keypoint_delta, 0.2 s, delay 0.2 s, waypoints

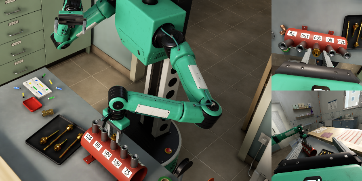R -210 909 1427, 7 7 -100, -100 1 -7, 110. L 17 1135 1024, 0 100 0, -69 0 72, 40. Camera 1326, 6 65 76, 100 -9 0

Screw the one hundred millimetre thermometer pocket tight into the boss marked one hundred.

R500500500499500501499500501 L500501500483499453519499546
